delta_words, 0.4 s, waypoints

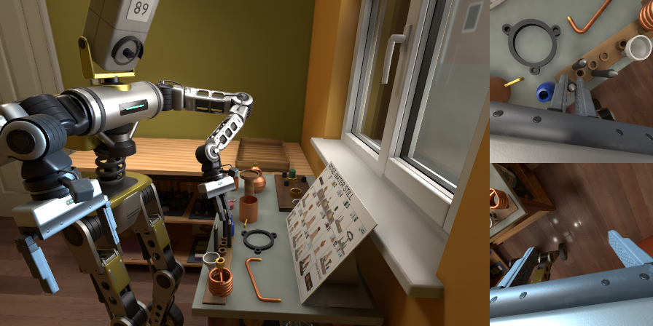R -261 317 368, 19 98 -7, -34 0 -94, 110. L -55 476 761, 28 91 -32, -75 0 -66, 13. Base. Camera 579, 1 36 93, 100 -2 0

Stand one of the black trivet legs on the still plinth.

R right 0 L right 22 up 77 away 28 ccw 7 close 12 B500500500
